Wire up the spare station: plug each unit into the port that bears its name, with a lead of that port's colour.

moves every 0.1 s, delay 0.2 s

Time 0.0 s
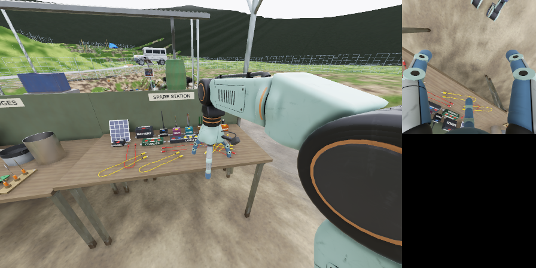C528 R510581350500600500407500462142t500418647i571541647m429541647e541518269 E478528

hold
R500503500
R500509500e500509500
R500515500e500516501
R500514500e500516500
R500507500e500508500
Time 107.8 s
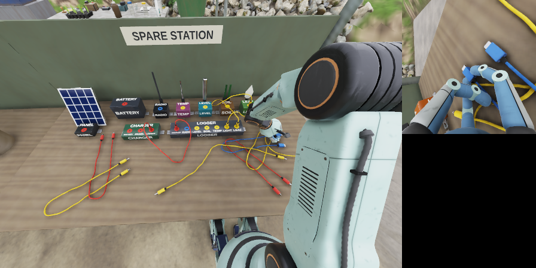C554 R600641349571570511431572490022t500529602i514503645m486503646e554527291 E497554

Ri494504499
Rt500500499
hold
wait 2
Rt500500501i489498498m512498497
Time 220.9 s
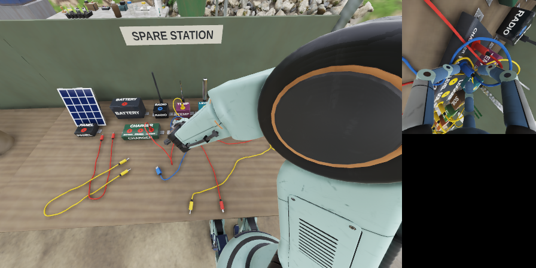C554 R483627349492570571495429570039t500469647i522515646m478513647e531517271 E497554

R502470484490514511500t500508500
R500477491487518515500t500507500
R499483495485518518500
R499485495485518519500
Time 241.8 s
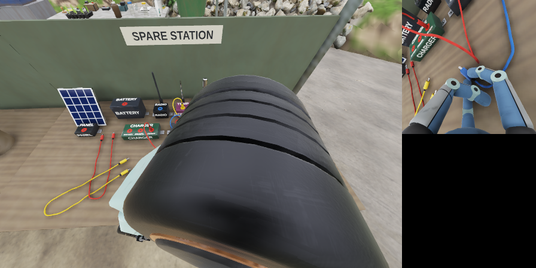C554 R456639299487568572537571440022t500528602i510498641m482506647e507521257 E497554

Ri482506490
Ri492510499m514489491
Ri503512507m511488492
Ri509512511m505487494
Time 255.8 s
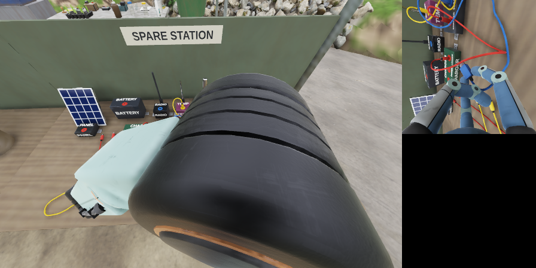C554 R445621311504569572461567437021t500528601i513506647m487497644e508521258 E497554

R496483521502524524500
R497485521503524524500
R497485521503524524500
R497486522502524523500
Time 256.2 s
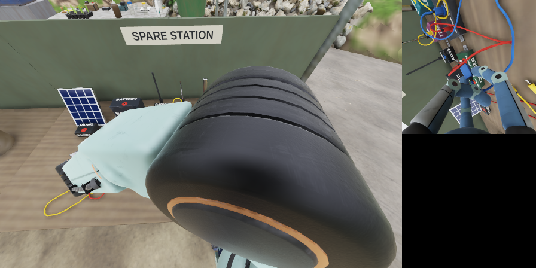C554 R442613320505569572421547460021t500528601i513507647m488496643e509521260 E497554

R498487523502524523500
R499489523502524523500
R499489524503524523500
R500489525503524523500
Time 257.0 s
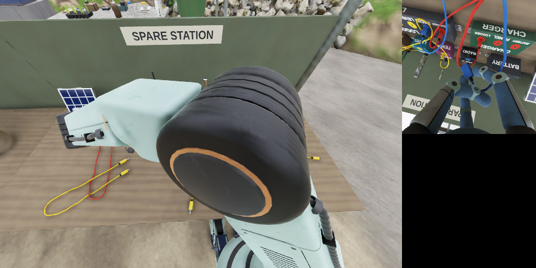C554 R441602341510570571407481531021t500528601i513508647m489495642e508524266 E497554

R501495528504524522500
R501496529504524523500
R501497529504524522500
R501499531505525522500
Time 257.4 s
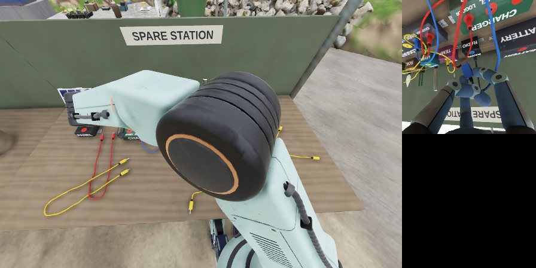C554 R441600353513570570436452560021t500528601i512508647m489494642e507528271 E497554

R502502532505525522500
R502506533505524522500
R503511534505522520500
R503522535504517514500
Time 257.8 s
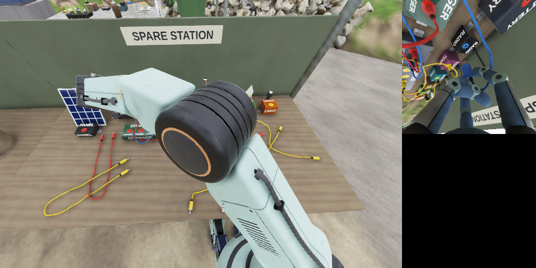C554 R442599366515571569481433572021t500528601i512508647m489494642e503535277 E497554

R502531532502509508500
R501532522
R501528511501501501500
R500517504501500500500
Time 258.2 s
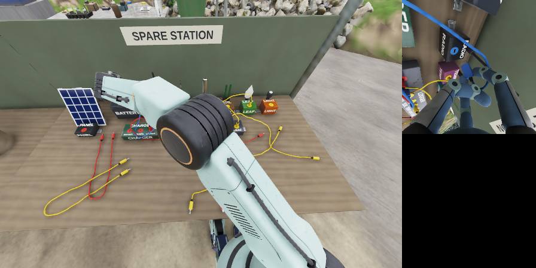C554 R443608380518571568514430570021t500528601i512508647m489494642e499546285 E497554

R500508501
R500503500
R500501500
hold
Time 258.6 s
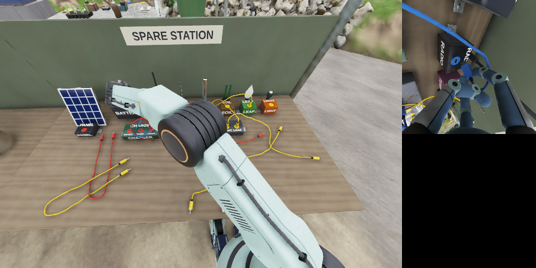C554 R443617384518571569515429569021t500528601i512508647m489494642e498551287 E497554

hold
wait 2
R501499499500497498500
R501498499500493496500
R501497499500489493500
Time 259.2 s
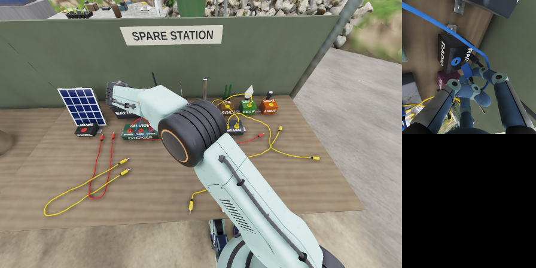C554 R443617384517571569515429569021t500528601i512508647m489494642e498551288 E497554

R501497500500487492500
R502497500501484491500
R503499499501483490500
R502501498500483490500
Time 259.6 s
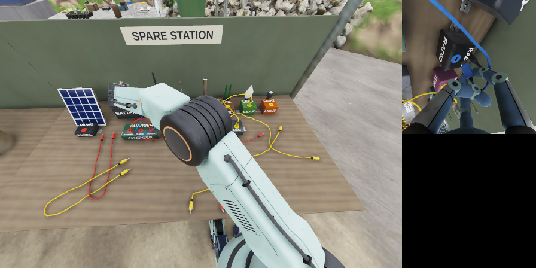C554 R443616383513569571499428570021t500528601i512508647m489494642e500547287 E497554

R501503499500483490500
R502505499500484490500
R502505499501486492500
R501505499501489494500
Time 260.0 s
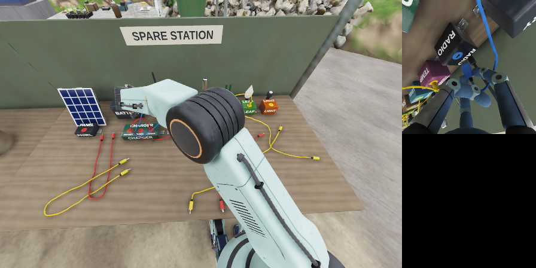C554 R444616383505567574470430565021t500528601i512509647m489494642e504542286 E497554

R500505499500492495500
R500503499500495497500
R500502500500497498500
hold
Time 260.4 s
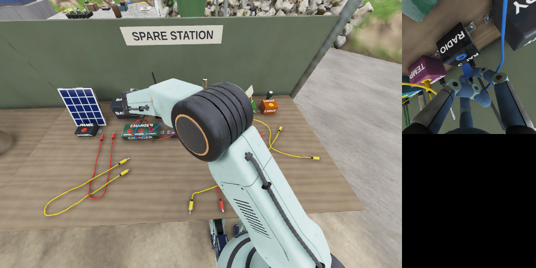C554 R444618382499566575452434558021t500528601i512509647m490494642e506540285 E497554

hold
hold
hold
hold
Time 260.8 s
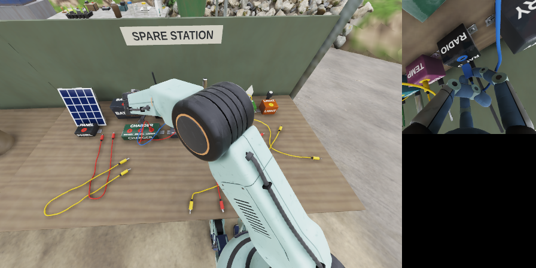C554 R444619382498566575450435556021t500528601i512509647m490494642e506540285 E497554

hold
R500501496503497497500
R500503494507495494500
R500504499
R501505506502499498500
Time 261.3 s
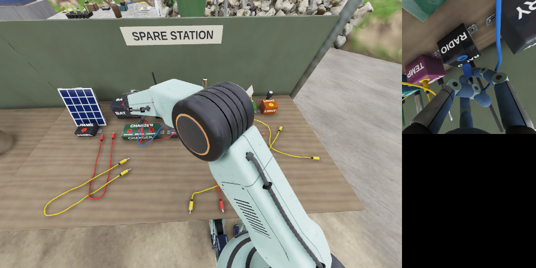C554 R444619382498565576448435554021t500528601i512509647m490494642e506539285 E497554

R502505509
R502504507500500500500
R501505503
R500505501
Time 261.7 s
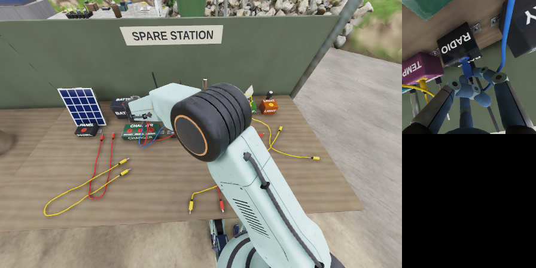C554 R445621383498561579443434549021t500528601i512509647m490494642e506541286 E497554

R500506499
R499508499
hold
hold
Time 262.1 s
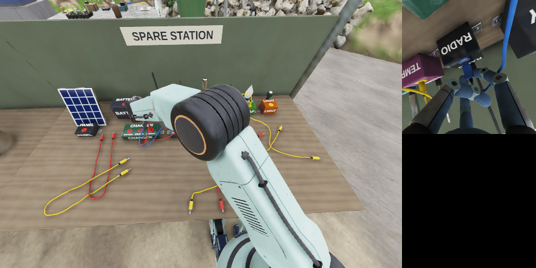C554 R445622384498561579444434549021t500528601i511511647m489494642e505542287 E497554

hold
R500506501499497500500
R500507501499496500500
R500508501500502500500
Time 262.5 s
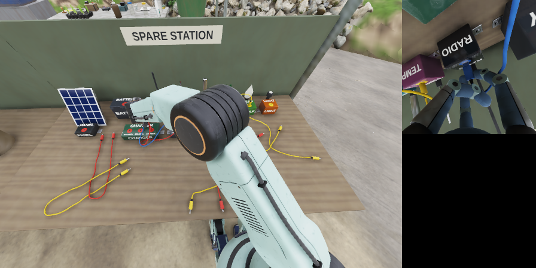C554 R445623384498561579443434549021t500528601i509512646m489494642e505542287 E497554

R499508500500507500500
R499508500499504500500
R500507501499498500500
hold
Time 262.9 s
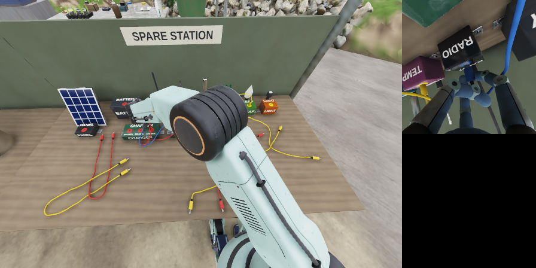C554 R445624384499561579445434550022t500528601i507515645m490493641e504543287 E497554

hold
R500507501
hold
hold
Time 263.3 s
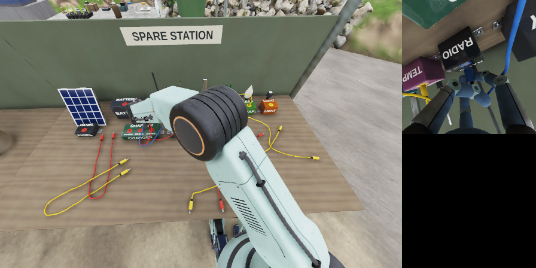C554 R445624384498561579444434549022t500528601i506515645m490493641e505542287 E497554

R500508502
R500510502
R500510502
R501507500
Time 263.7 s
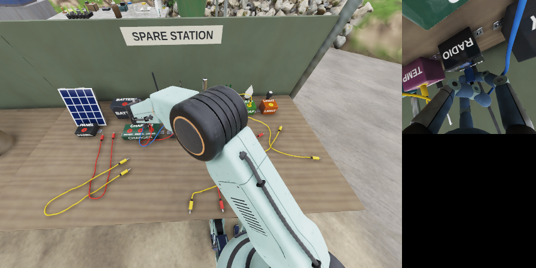C554 R445624384498561579444434549022t500528601i505515645m490493641e504543287 E497554

hold
hold
hold
hold
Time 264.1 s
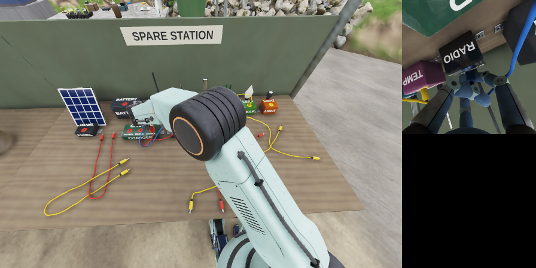C554 R445626384498561579444434549021t500528602i505516645m492492640e504543287 E497554

R501500501
R501495500
R500490499
R500485498
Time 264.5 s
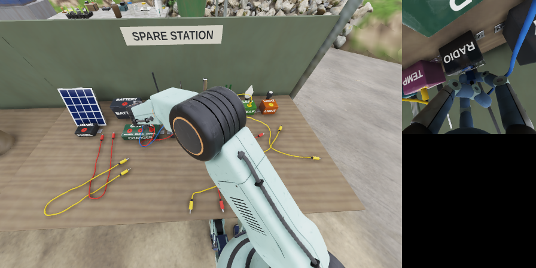C554 R445626384498561579444434549021t500528601i505516645m492492640e504543287 E497554

R500481497
R501481496
R500482495
R500484495
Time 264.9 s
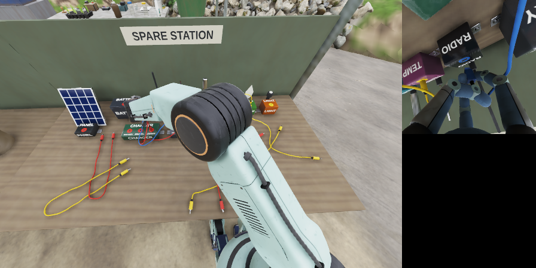C554 R445620383498561579444434550021t500528601i506514645m495490638e506540285 E497554

R500488495
R500491496
R500495498
hold
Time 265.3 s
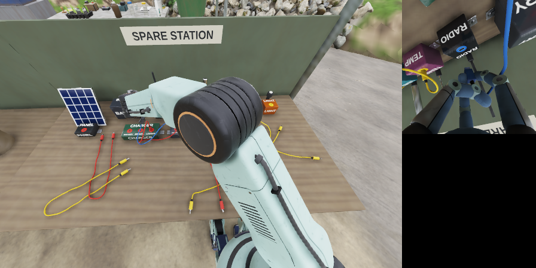C554 R445613381498561579444434550021t500528601i507514646m495490638e508536283 E497554

hold
hold
R503487489
R506475477499500500500
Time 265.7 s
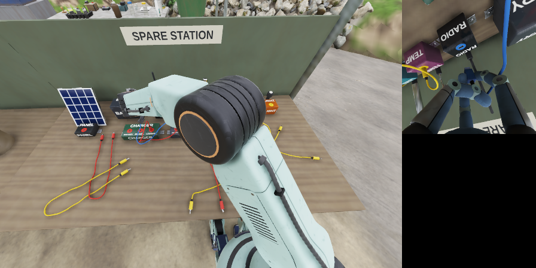C554 R445612380498561579444434550021t500528601i507514646m495490638e508535282 E497554

R511471465493502504500
R514477458486505508500
R517482455481507511500
R518487453479507512500
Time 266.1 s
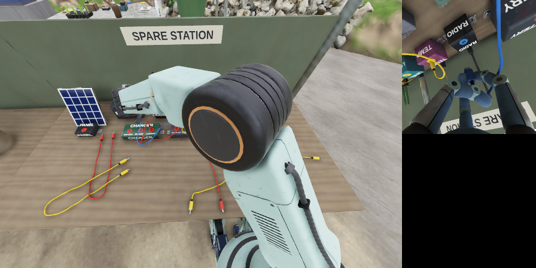C554 R448603371497564576446435553021t500528601i507514646m495489638e514527276 E497554

R518492454477507512500
R518496455476507512500
R517499456475508513500
R517502458475509514500
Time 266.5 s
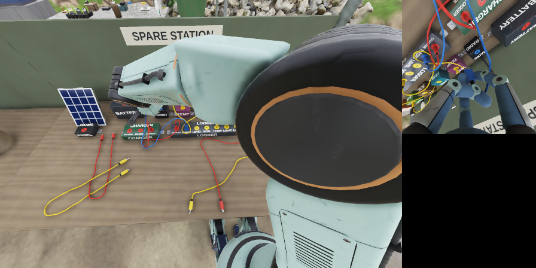C554 R455598351492582556462445575021t500528601i507514646m496489638e526516268 E497554

R515505460475509514500
R515507461475510514500
R514510463475510514500
R513512464475511515500
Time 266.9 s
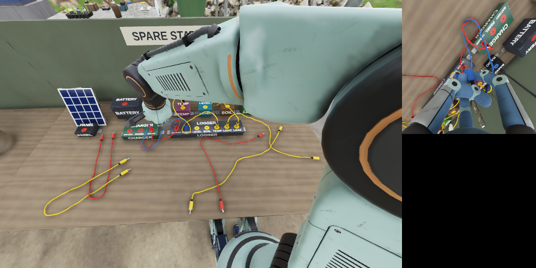C554 R462599332479594526482470594021t500528601i507514646m496489638e537511261 E497554

R511514466475513515500
R510516468475514515500
R508518470475516514500
R507520471476517514500
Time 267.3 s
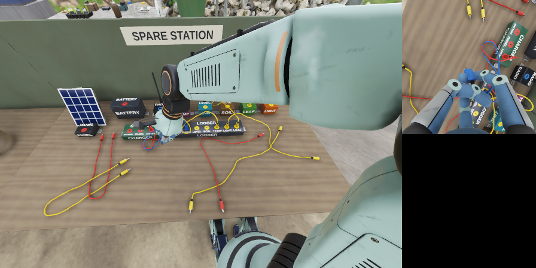C554 R468604315461592498502504600021t500528601i507514646m496489637e544508258 E497554

R505523472476518513500
R502525474477518511500
R498530475477519510500
R494534476479518508500
